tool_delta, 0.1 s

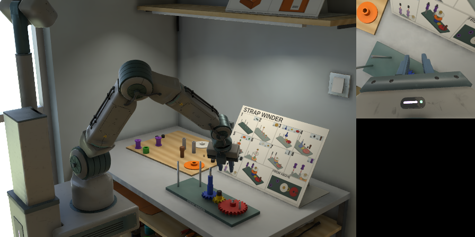R 171 677 1524, 16 87 47, 94 0 -34, 30. Base. Camera 793, 0 30 95, 100 1 0

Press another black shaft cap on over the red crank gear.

R556483532499499501500 B500500500
